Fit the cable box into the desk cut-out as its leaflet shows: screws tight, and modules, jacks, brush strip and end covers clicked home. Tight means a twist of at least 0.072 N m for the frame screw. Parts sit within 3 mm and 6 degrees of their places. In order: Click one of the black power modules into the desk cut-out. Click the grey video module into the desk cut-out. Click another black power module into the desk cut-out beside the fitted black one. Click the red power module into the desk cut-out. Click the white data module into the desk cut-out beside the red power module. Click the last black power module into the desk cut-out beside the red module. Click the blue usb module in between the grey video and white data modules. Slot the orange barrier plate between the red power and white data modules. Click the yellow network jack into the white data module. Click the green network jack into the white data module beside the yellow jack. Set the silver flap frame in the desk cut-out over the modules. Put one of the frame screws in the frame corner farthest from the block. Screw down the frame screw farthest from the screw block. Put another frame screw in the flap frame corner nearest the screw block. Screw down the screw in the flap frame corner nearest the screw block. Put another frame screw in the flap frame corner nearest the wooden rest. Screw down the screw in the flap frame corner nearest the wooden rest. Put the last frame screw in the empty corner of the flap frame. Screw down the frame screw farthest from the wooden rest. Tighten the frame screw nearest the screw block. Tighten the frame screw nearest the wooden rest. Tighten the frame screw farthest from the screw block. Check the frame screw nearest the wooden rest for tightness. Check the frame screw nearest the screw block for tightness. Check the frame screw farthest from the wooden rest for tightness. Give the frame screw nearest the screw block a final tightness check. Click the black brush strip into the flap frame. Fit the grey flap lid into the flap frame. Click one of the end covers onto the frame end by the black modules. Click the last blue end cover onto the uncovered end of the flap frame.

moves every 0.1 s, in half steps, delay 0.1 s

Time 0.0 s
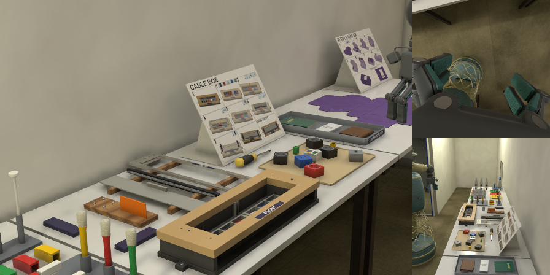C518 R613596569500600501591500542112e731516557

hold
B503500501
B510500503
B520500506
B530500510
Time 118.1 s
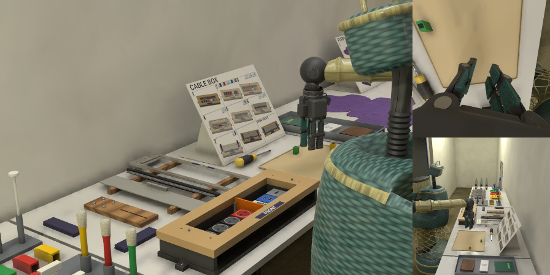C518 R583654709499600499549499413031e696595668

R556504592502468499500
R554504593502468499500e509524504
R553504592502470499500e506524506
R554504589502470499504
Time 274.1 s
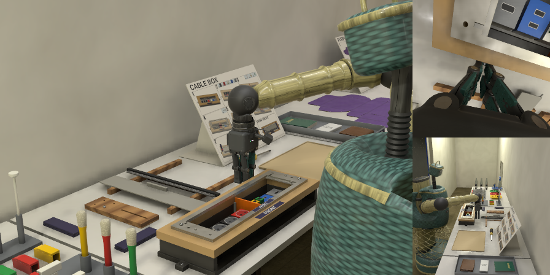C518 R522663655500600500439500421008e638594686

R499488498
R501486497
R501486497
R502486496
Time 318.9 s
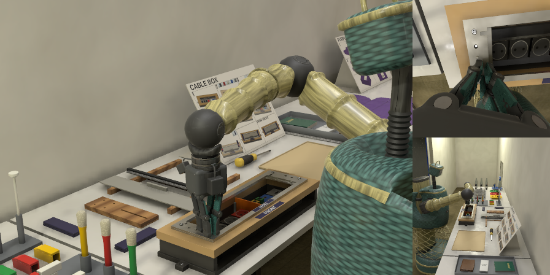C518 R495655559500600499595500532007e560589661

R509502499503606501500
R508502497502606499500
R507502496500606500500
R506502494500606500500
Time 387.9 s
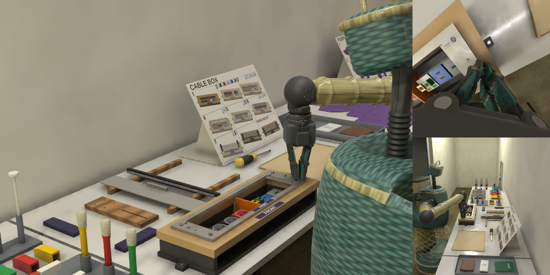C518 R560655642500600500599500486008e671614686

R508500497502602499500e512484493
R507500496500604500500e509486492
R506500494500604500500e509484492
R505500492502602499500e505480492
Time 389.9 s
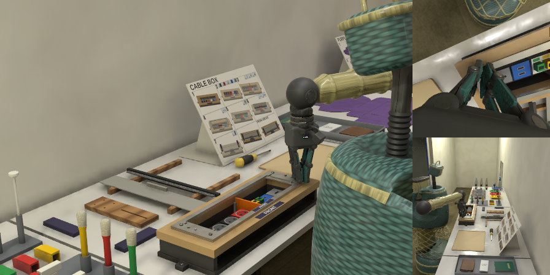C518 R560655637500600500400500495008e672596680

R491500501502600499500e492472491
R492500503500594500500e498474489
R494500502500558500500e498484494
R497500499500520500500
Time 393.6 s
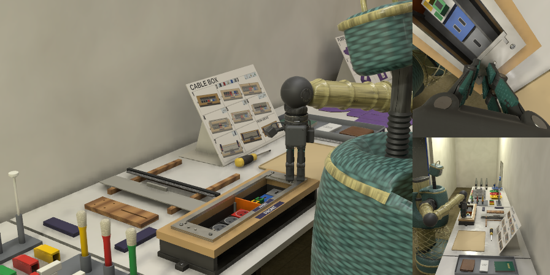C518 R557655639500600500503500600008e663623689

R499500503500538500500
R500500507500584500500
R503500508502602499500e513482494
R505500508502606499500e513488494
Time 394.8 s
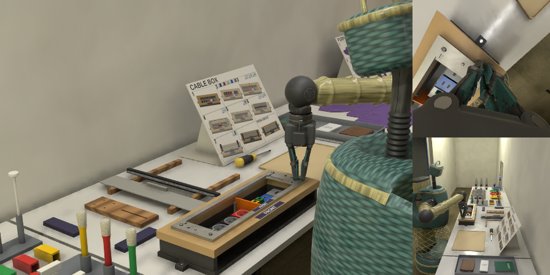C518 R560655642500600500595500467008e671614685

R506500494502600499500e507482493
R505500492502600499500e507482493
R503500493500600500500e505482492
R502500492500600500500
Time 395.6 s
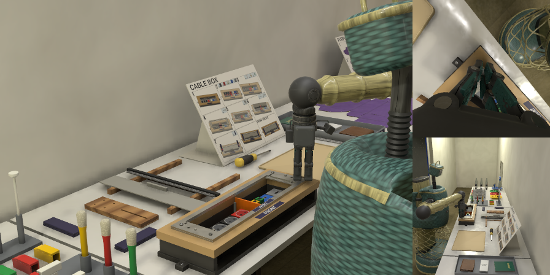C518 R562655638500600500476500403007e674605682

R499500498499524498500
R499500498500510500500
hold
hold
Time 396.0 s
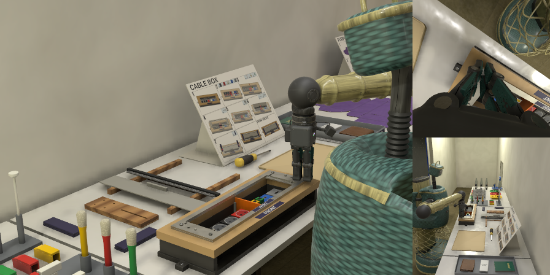C518 R562655638500600500461500408007e674604682

R499500498499516498500
R499500498499530498500
R498500497500534500500
R498500497501532502500
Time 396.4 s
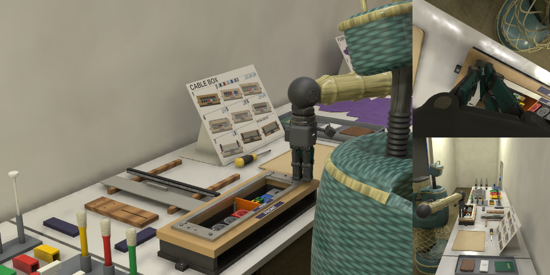C518 R562655638500600500448500414007e673603682

R499500498500526500500
R499500498500520500500
R499500498500514500500
R499500498500508500500
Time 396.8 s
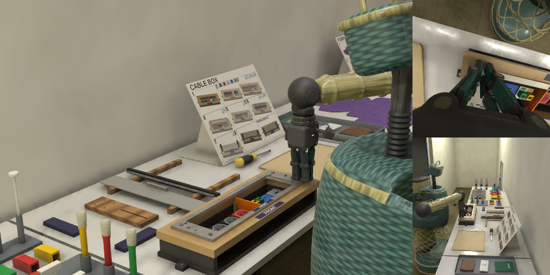C518 R561655637500600500435500424007e674601681

hold
hold
R500500500500500500511
R500498500
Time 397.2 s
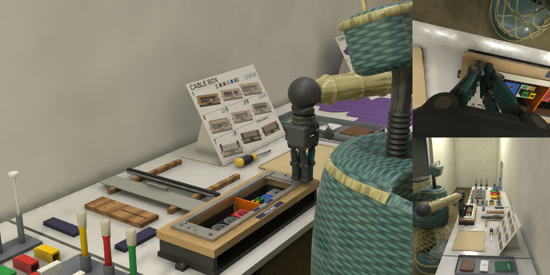C518 R561655637500600500432500426007e674601681

Re498504501
hold
hold
hold
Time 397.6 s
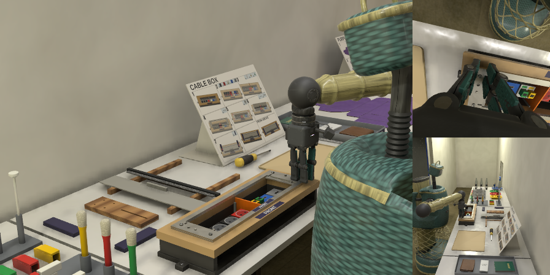C518 R561655637500600500432500426019e674602681

R497476499500496500500
R495456503500488500500
R488454510500466500500
R481468519500442500500e481504507
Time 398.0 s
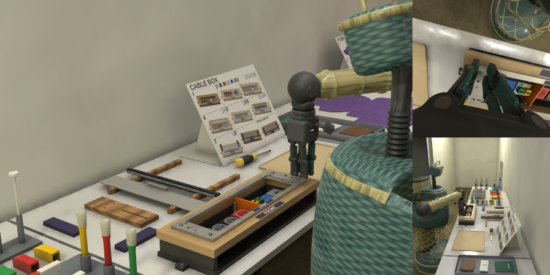C518 R561649638500600500438500421019e673599681

R473484524500422500500e472516515
R470496528500410500500e470520516
R469500529500406500500e470522516
R470500528500404500500e470524516
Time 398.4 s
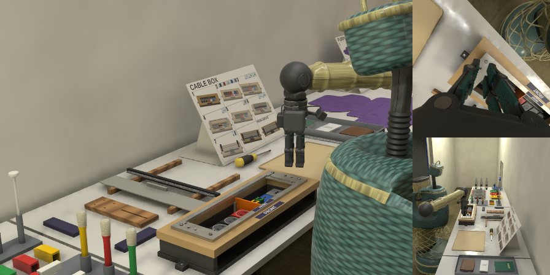C518 R556645643500600500486500401019e668602683

R469500529500404500500
R468500527500404500500
R470500528500406500500
R473502524498416501500e477522512
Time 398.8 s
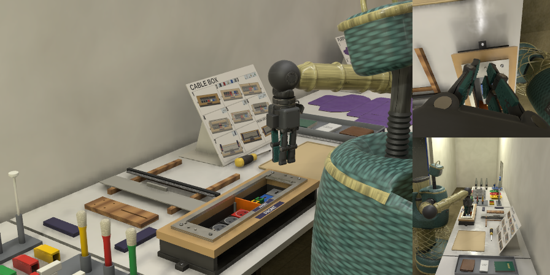C518 R548645650501600500563500422019e660607687

R478504521498428501500e479524511
R484512515501448502500
R489520509501466502500
R495522503500482500500
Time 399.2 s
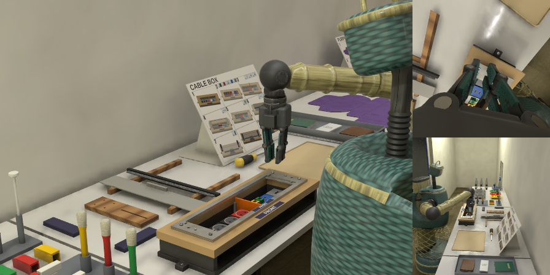C518 R544647654500600500591500458019e657611689

R498518501
R500510500
R500502500500500500500
R499500498
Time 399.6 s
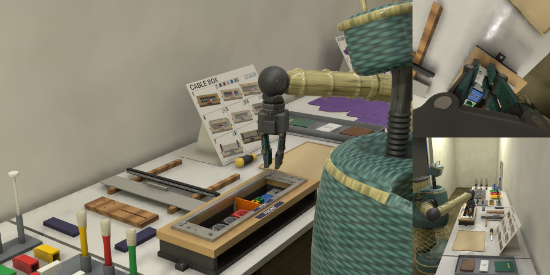C518 R543650655500600500594500465019e657613689

R499500498
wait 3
R499506498
R499512498
R499514498
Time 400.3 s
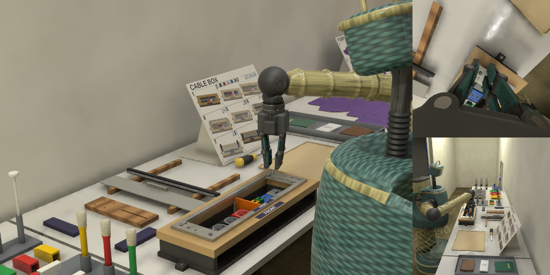C518 R543652655500600500594500465019e657613689

R500512500
R500510500
R500508500
R499506498
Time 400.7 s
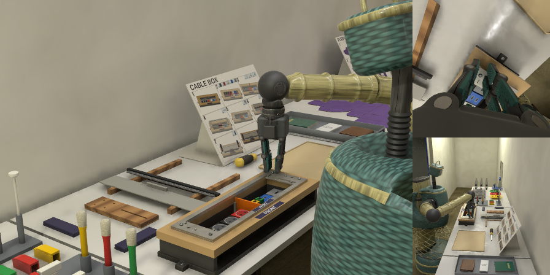C518 R543654655500600499594500465019e657614689

hold
R501502497
R502502499500500500482
hold
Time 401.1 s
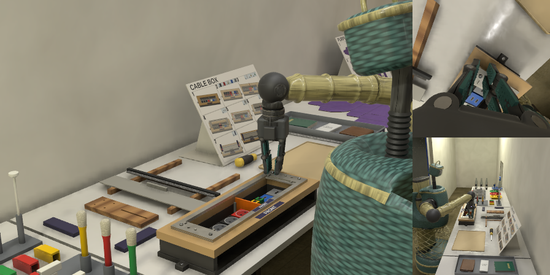C518 R543655655500600500594500465019e657614689

R500502500502506499500
R499500498502528499500
R502500496500550500500e503496498
R502500496500560500500
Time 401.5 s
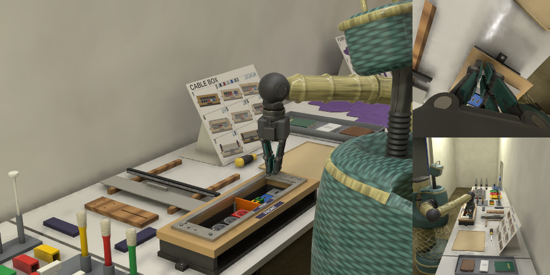C518 R544655654500600500588500452008e658613689

R503500498500564500500
R502500496500562500500
R502500496502556499500e503492498
R502500496502548499500
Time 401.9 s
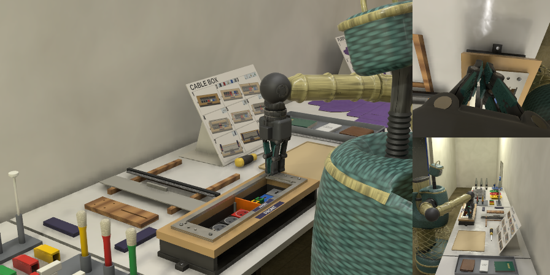C518 R544655654500600500561500421008e659611688

R502500496500542500500
R501500497500534500500
R501500497500526500500
R499500498500518500500
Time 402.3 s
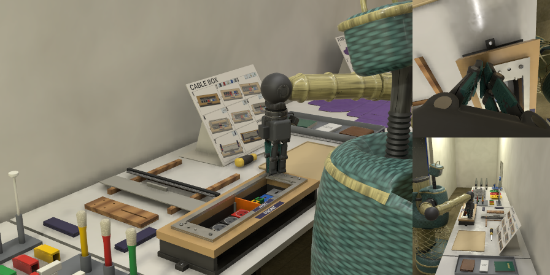C518 R545655653500600500533500406007e659610688

R499500498500512500500
hold
hold
R501500497500516500500
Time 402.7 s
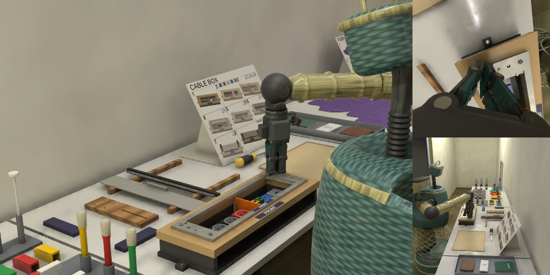C518 R545655653500600500524500403007e659609687

R500500496500532500500e500500500
R500500496500534500500
R500500496500532500500
R501500497500526500500
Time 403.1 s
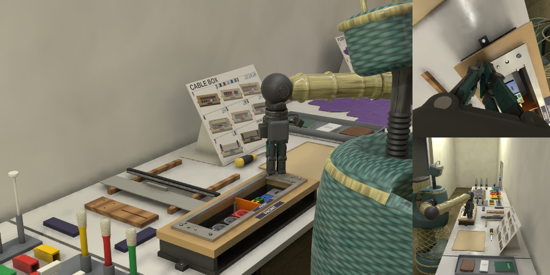C518 R545655652500600500503500400007e660608687

R501500497499520498500
R501500497499514498500
R501500497502508499500
hold
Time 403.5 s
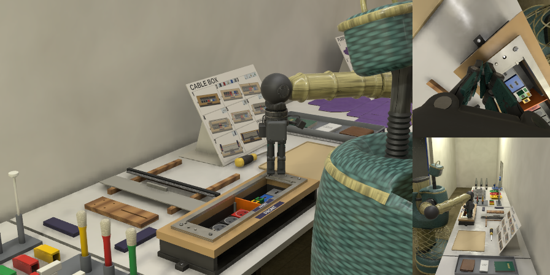C518 R545655652500600500490500400007e659607687

hold
R499500498500500500511
hold
R502498499
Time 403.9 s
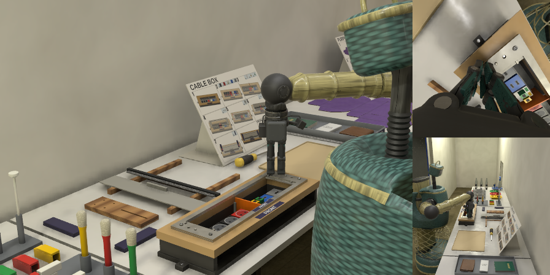C518 R545655652500600501489501401015e659607687

R502500499
hold
hold
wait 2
R497478495499498498500
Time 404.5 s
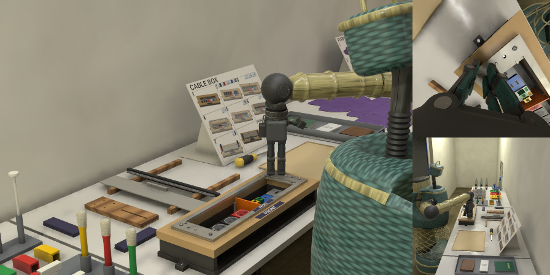C518 R545655652500600501489501401019e660607687

R492458491499496498500
R478454476500488500500e472478501
R464464459500480500500e451480505
R450482444500472500500e430478506
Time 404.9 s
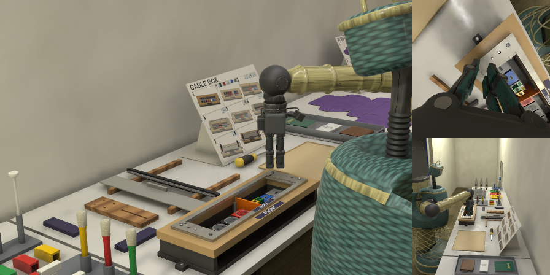C518 R542647648500600500496500400019e653602687

R442494430500468500500e416478506
R439500425500466500500e406484505
R439502425498464501500e406486500
R437500426498464501500e404488497
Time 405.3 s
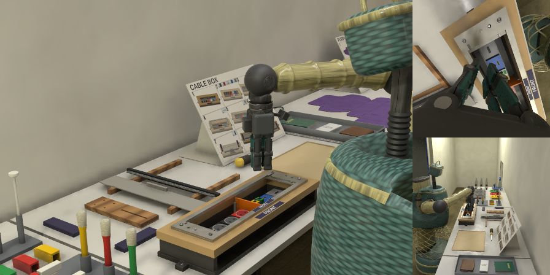C518 R529646633501600500521500402019e633598687

R437498426498464501500e401488494
R436500425498464501500e401490489
R439502425500464500500e402492486
R439500425500464500500e401494482
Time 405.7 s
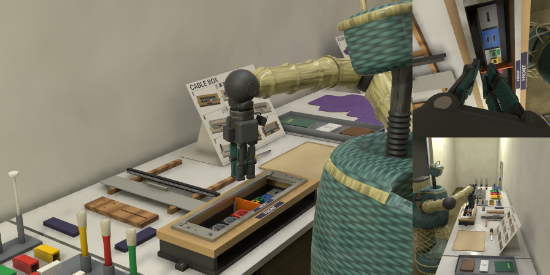C518 R516646616501600500547500412019e610595685

R437500426498464501500e403496478
R439500425498464501500e407498476
R440500427499464503500e405500470
R439500425499464503500e406504467
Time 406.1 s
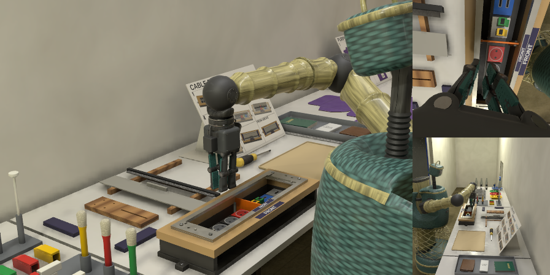C518 R502645599501600500569500428019e589594678

R437502426500466500500
R440500427500466500500
R444498429498466501500
R451500441498470501500
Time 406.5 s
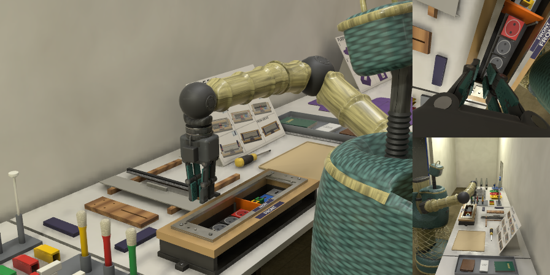C518 R490646584501600501584500446019e573594671

R460504455498478501500
R471512466499484503500e461514480
R482520478501488502500e472518489
R491522489500494500500
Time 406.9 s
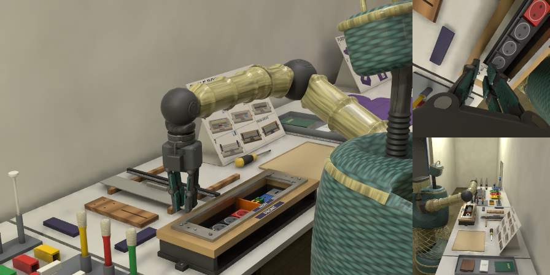C518 R481647573500600500593500464019e559596663

R497520495
hold
hold
hold
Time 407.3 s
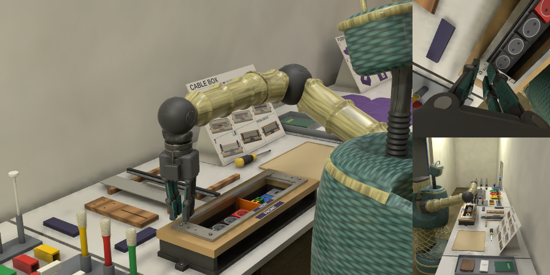C518 R480651572501600500594500465019e558598663

R500500500
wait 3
R502506499
R502512499
R500514500
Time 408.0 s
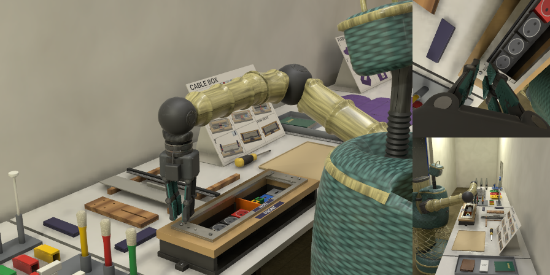C518 R480652572500600500594500465019e558598664

R500514500
R500512500
R500508500
R500504500
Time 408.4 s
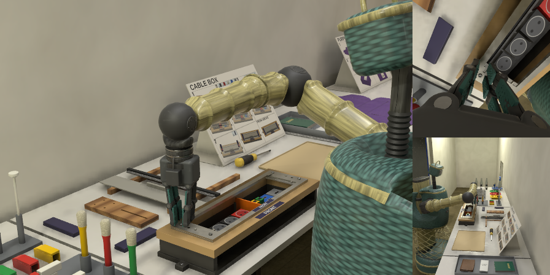C518 R480654572500600500594500465019e558599664

R500504500
hold
R500502500500500500482
R500502500500502500500
R502502499500508500500
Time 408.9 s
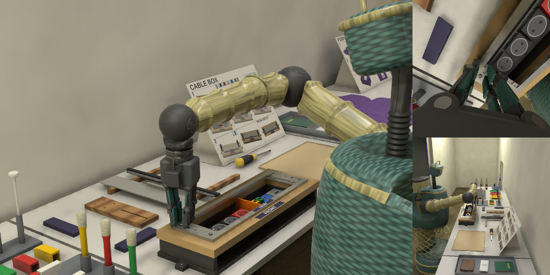C518 R480655572500600500594500465019e558600664

R502502499500528500500
R503502498500548500500
R503502498502560499500e506476494
R502502496502564499500
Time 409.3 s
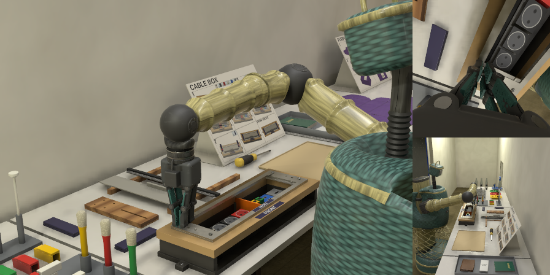C518 R481655572500600500582500443008e559596663

R502502496500560500500
R502502496500556500500
R502502496500550500500
R502502496502544499500
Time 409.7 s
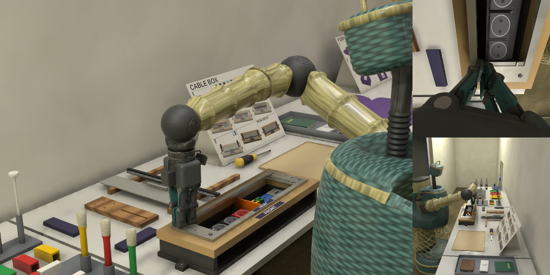C518 R481655571500600500553500415007e560591662

R502502496502534499500
R501502497500526500500e503492498
R502502499500518500500
R502502499500512500500
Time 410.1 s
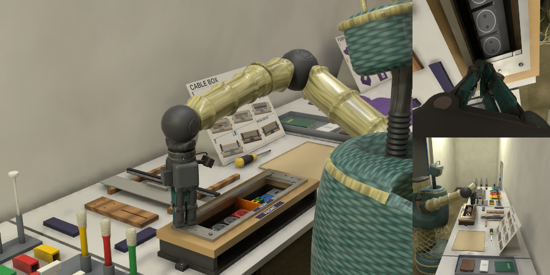C518 R481655570500600500528500404007e561587660

hold
hold
R502502499500502500511
R502500499
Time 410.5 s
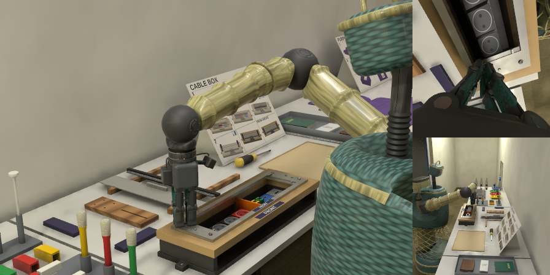C518 R482655570500600500524500403007e561586660

hold
hold
hold
hold
R502480499500494500500
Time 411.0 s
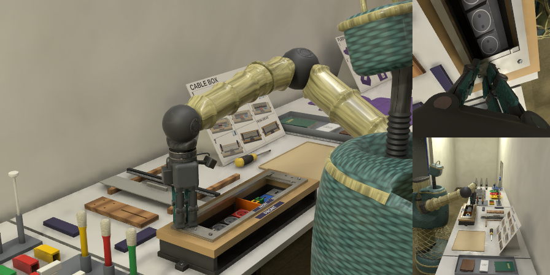C518 R482655570500600500524500403018e561586660

R507458496500488500500
R518454487500468500500
R528464477499446498500e498510504
R539482468499426498500e491526508
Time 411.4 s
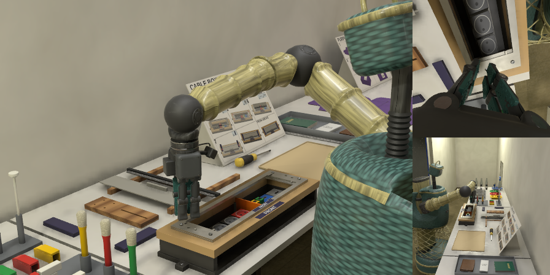C518 R484648569499600500536500407018e563584660

R546494464500416500500e486534509
R544500465500422500500e485532507
R535504473499434498500e487528506
R524512482499452498500e488526503
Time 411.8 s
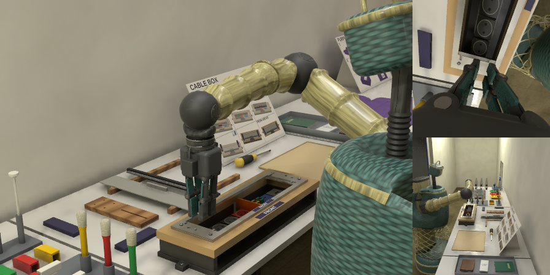C518 R494646561499600500585500447018e560592662

R518520487500470500500e490522504
R509522492500484500500e492518503
R503518498e494514502
R500512500
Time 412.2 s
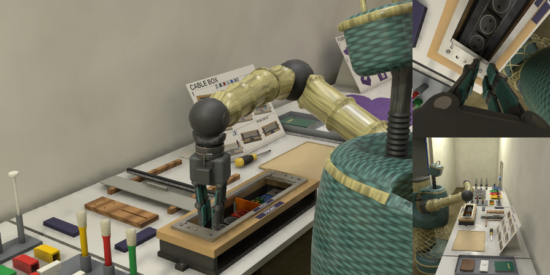C518 R497649558499600500594500465018e558595662

R500504500500500500500
hold
hold
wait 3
R500506500
